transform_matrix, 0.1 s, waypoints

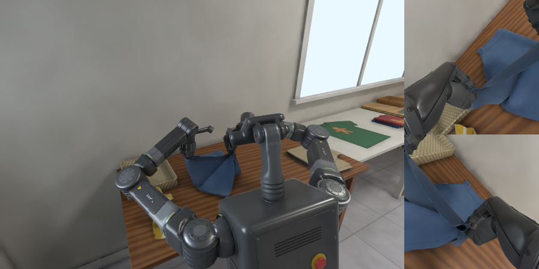R 590 -119 149, -3 -1 -100, 96 29 -3, 0, tips 15 29 123, 21 44 123, 4 45 124, -12 47 122, -28 88 110. L 591 95 171, -4 0 -100, -99 17 4, 0, tips 17 -33 123, 21 -44 124, 5 -43 123, -13 -47 122, -28 -49 109. Base. Camera -284 322 701, 86 -28 -41, -33 -94 -5
right matrix: -0.286 0.958 -0.030 0.590 0.958 0.286 -0.005 -0.119 0.003 -0.031 -1.000 0.149; gripper: 0.000; thumb: 0.015 0.029 0.123; index: 0.021 0.044 0.123; middle: 0.004 0.045 0.124; ring: -0.012 0.047 0.122; little: -0.028 0.088 0.110
left matrix: -0.166 -0.985 -0.038 0.591 -0.986 0.166 -0.001 0.095 0.008 0.038 -0.999 0.171; gripper: 0.000; thumb: 0.017 -0.033 0.123; index: 0.021 -0.044 0.124; middle: 0.005 -0.043 0.123; ring: -0.013 -0.047 0.122; little: -0.028 -0.049 0.109
base: 0.000 0.000 0.000

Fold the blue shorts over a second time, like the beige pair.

right matrix: -0.288 0.957 -0.030 0.591 0.958 0.288 -0.010 -0.120 -0.001 -0.031 -1.000 0.148; thumb: 0.020 0.066 0.106; index: 0.018 0.025 0.112; middle: 0.005 0.035 0.119; ring: -0.013 0.048 0.122
left matrix: -0.170 -0.985 -0.026 0.591 -0.985 0.170 0.006 0.097 -0.002 0.026 -1.000 0.171; thumb: 0.020 -0.069 0.104; index: 0.017 -0.025 0.111; middle: 0.005 -0.035 0.118; little: -0.028 -0.050 0.109
base: 0.021 0.000 0.000
